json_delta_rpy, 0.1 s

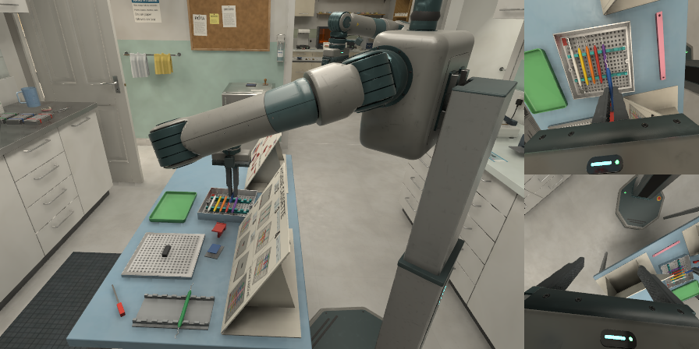R 441 -281 405, 0 0 -100, 0 100 0, 128. L 508 237 106, 0 0 -100, -82 -58 0, 8. Base. Camera -211 884 682, 59 -66 -46, -74 -67 1

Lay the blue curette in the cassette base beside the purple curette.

{"left": {"position": {"x": 5.0, "y": -12.9, "z": -8.6}, "grip": 0.00}}
